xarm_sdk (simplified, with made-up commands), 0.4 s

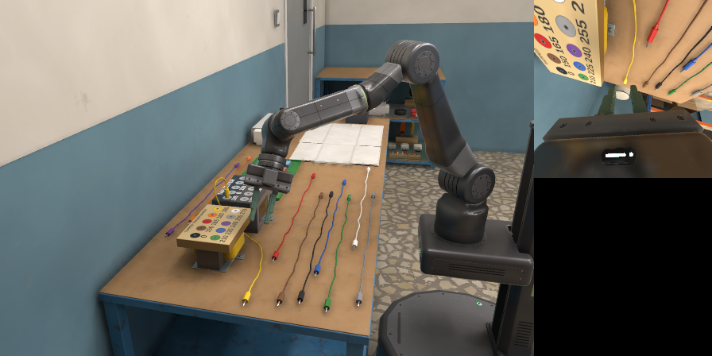R 575 429 134, 9 55 -83, -93 -25 -27, 26. Base. Camera 288 1344 628, 26 -89 -38, -96 -27 -3
arm.set_servo_cartesian([575.5, 428.6, 134.0, -162.1, 29.3, -65.8])
arm.set_gripper_position(202)
base.move(0.0, 0.0, 0.0)

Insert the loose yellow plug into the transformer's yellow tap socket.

arm.set_servo_cartesian([567.8, 476.7, 105.0, -174.5, 46.4, -87.7])
